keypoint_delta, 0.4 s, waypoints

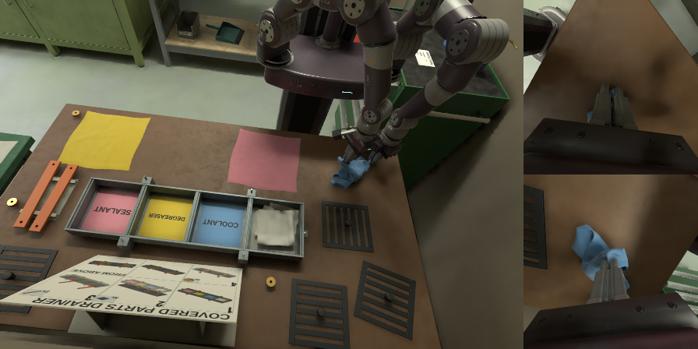R 364 727 538, 1 100 0, -34 1 94, 3. L 499 799 589, 0 100 0, 43 0 -90, 8. Base. Camera 812, 7 85 53, 100 -8 0

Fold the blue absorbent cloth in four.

R500500500499500504502500496 L500501500497499508503499494 B500501500
